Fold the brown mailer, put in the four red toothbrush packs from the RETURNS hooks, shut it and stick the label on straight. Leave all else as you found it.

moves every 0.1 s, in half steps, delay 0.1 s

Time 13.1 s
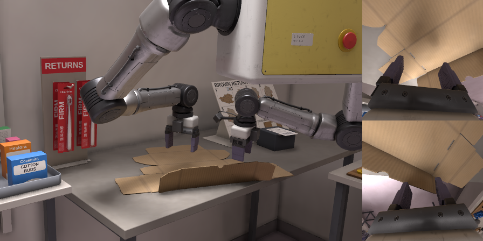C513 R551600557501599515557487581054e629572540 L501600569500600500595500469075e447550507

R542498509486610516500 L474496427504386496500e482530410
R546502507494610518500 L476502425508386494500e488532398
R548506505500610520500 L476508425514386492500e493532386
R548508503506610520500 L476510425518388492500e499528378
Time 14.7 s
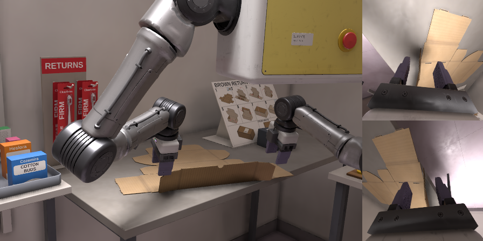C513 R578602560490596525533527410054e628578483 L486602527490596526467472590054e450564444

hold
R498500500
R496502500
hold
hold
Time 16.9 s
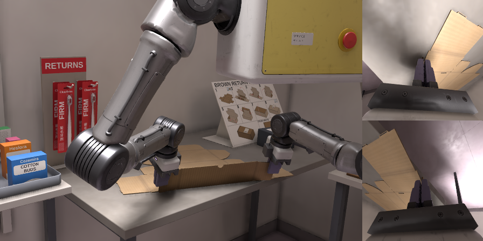C513 R577615564490596528522529407002e624578481 L486615530490596528455471585002e457567443

R477488547507422478500e550506599 L491486552491578522500e446480573
R465484551509408474500e549500619 L497484562491594526500e446476587
R455484545509400472500e537494623 L508486564489602528500e456476593
R447486535509398470500e523488619 L517486562489602528500e470478595
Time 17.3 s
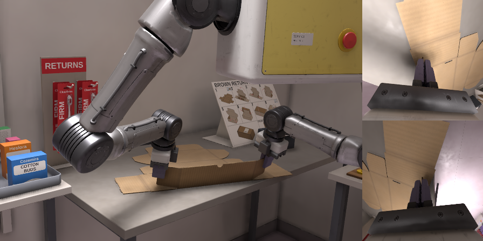C513 R572612573490595528575526439002e634579500 L484612541490595528517474595002e446563456

R443490525509398470500 L529490557489602530500e482480592
R440492515511398470500 L539492553489604530500e490482590
R440494505511398470500 L547496543489604530500e498482586
R442498495509398470500 L551498535489602530500e504482582
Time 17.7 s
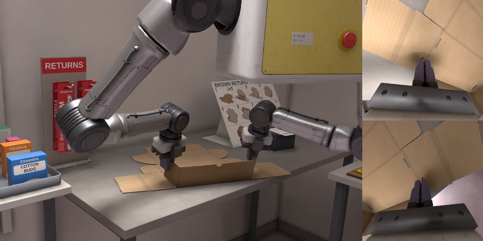C513 R559610578490595528599507512002e637575525 L490610553490595528583493555002e441559476

R446502485509400470500 L553502523489602530500e506482576
R451506475509400470500 L554506513489602530500e510482570
R461508467511400470500 L552508501489600528500e509482562
R471510465509404470500 L550510493491596528500e509480556
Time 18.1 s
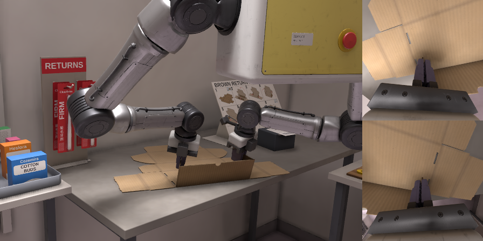C513 R548611574489595528562485577002e633570541 L502611557490596528597516482002e443555493

R481512466509412472500 L542512485491590526500
R491512468507422476500 L532512483491580522500
R497510472506440480500 L520510482492560518500
R502506482504464488500 L510506486496536512500
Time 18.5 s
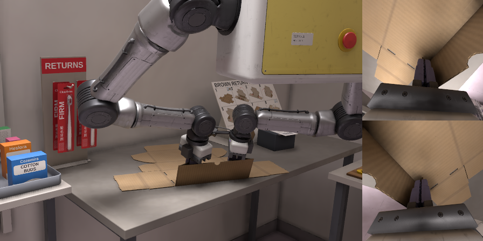C513 R544613567489596528502473596002e631566551 L510613554490596528563527428002e444551503

R502500502500504500500 L496500500500496498500
R503496522494542510511 L482494514504458486511
R509490542492574520500 L467490525507426478500e493512470
R517488552491590526522 L455488527509410474522e491514462
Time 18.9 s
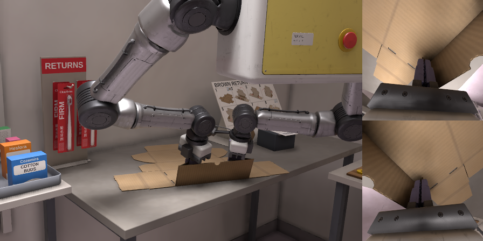C513 R544613568489596528511474596002e631566550 L509613555490596528570527434002e445551502

R527486547491596528500 L448488519511402472500e491516452
R533484537491596528524 L448486507511404472530
R539472525491586524500 L454472493509414474500
R538456511492572520517 L462456483508428480522
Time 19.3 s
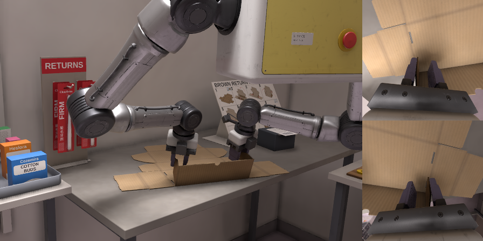C513 R551609578490596527580491560038e633570541 L498609559490596528599509505033e443555493

R528442497496546512500 L480442480506454488500
R524440491496522506500 L488440480500478494500
R544464515484506498500 L458464481486494490500
R573494542470500495500 L418494486474500485500e445452477
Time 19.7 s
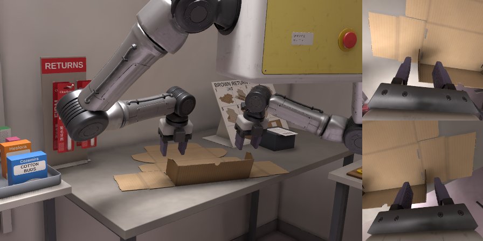C513 R556599578490596527594500535050e635572535 L493599555490596527594500534050e439554485

R585512558466498495500 L398512490470502481500e443448475
R585518560470498495500 L396518492474502483500
R583530560478498497500 L400530492480500488500
R575540560486500498500 L404540498488500492500
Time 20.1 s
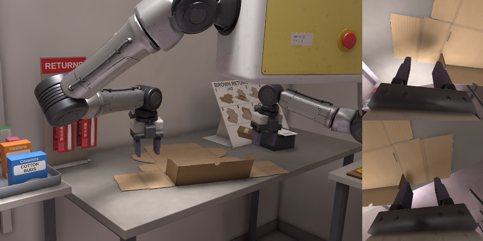C513 R575600590494600503594505534050e643567541 L471600552504600506594494534050e429545480

R565554560492500498500 L412556504
R555564555 L422566506498500500500
R533566533 L454566503
R512558512 L484558502
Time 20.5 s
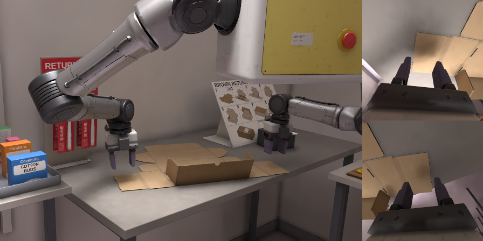C513 R587611601494600497594507534050e648563545 L454611553506600502594493534050e426543477

R500536500 L500536500
L500512500
hold
R500500500
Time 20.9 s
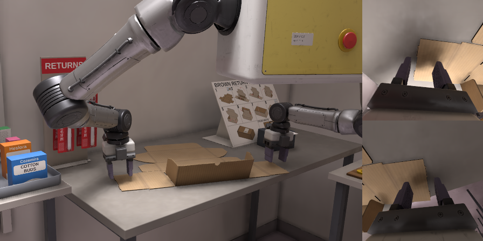C513 R589619603494600497594506534050e647564544 L452619553506600502594494534050e429545478

hold
hold
R496516494 L506516496
R492530490 L512530494
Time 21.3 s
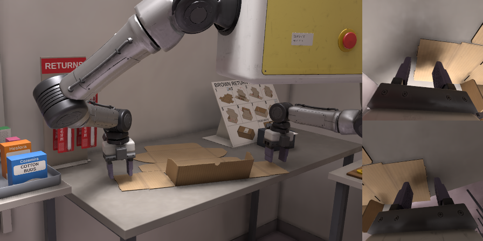C513 R589619603494600498594506534050e647564544 L452619553506600502594494534050e429545478

R490528488 L514528496
R490516492 L512516502
R484506496 L518506508
R478502495 L522502509
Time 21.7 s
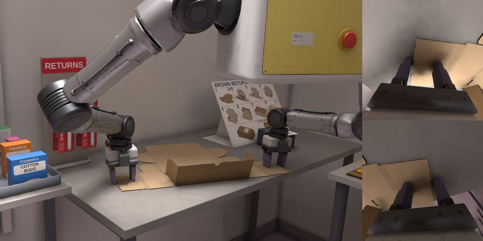C513 R587624601495600498594506534051e645566543 L455624552505600502594494535050e431548478

R478492495 L518492508
R478480493 L520480506
R474466491 L524466507
R470456489 L530456511
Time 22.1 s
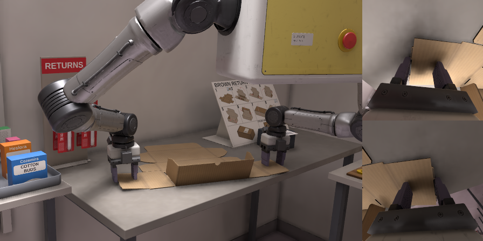C513 R586621601497600498594504533052e644566543 L456621553503600501593496536052e431548479

R458450483 L542448515e494488512
R445448479 L554446519e498492520
R431454474 L571454524
R421468470 L581468526
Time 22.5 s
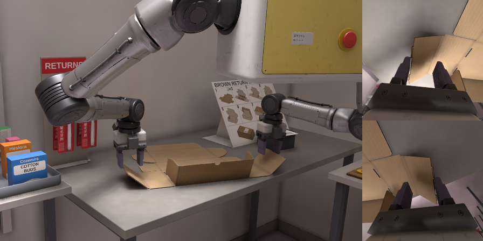C513 R580609599497600499595503532052e643565545 L461609555502600501593497537052e429545481

R417488466 L587486528
R419504468 L583504528
R431522472 L571522522
R449530479 L550530517
